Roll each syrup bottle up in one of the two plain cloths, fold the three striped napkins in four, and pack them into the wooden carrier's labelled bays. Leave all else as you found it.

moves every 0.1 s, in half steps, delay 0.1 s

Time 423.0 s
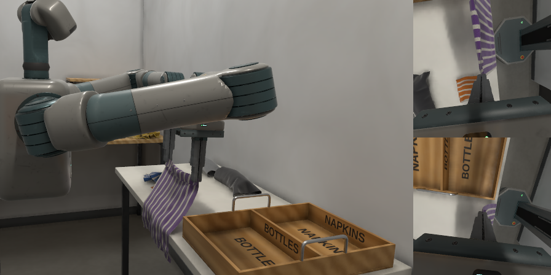C509 R499578526496600498408495462002e521510444 L474578586496600498408495462002e432513660

R566528526499500502500e508520519 L564528525499500502500
R564530525499500504500 L562528525499500504500
R562528525498500506500 L564530525498500506500
R562528525498500506500 L562528525498500508500
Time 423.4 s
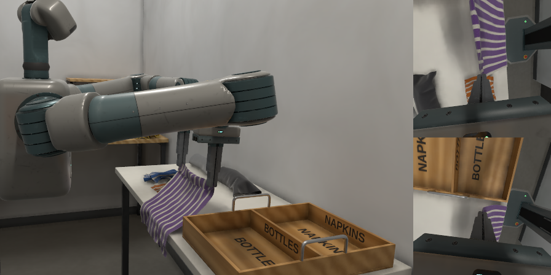C509 R512583531493600498408493462002e523514448 L486584591493600497408493462002e436518658

R562526525497500505500 L562528525498500508500
R562524525497500505500 L560526524498500506500
R560524524497500505500 L560524524498500506500
R562522525498500506500 L562522525498500506500
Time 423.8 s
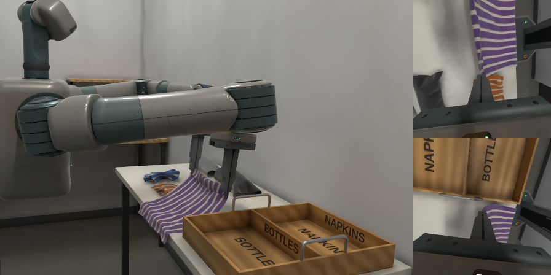C509 R522588535489599495408488462002e524518454 L497588596488599495408487462002e441522655

R566520526498500506500 L566520526498500506500e532508471
R568520526498500506500 L567520528498500506500
R570520527497500505500 L569520529499500504500
R567520528497500505500 L567518528497500503500
